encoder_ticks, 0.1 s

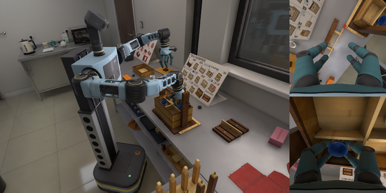R joints 89 9 -99 74 81 -75 -64, 545 15 112, 21 2 -98, -66 75 -12, 29, tips 19 -22 130, 19 23 131, -19 23 131, -19 -23 131. L joints 98 77 -77 119 -79 99 -66, 412 301 277, 10 -8 -99, -34 -94 4, 50, tips 19 33 131, 19 -33 131, -19 -33 131, -19 33 131. Torso joints 720. Base. Camera 575 -839 753, -25 80 -54, 97 25 -9
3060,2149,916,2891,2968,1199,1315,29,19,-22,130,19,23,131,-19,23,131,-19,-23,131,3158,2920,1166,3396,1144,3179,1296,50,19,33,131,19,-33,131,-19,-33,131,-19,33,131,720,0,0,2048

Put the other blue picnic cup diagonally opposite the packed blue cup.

3059,2146,915,2888,2967,1200,1315,30,19,-24,130,19,25,131,-19,25,131,-19,-25,131,3135,3015,1155,3450,1116,3163,1302,58,18,37,131,19,-37,131,-19,-37,131,-19,37,131,720,0,0,2048
